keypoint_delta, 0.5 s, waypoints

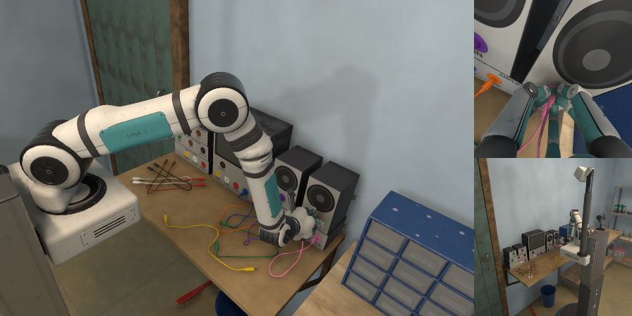R 302 725 752, 63 42 66, 60 28 -75, 13, tips 0 -11 145, 11 -2 146, 6 12 145, -10 16 144, -16 -7 143. Base. Camera 853, 4 55 83, 100 -7 0

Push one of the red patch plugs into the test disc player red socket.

R492481492480494523518511476t500483501i516493501m511511501r489512502l484497504 B500500500
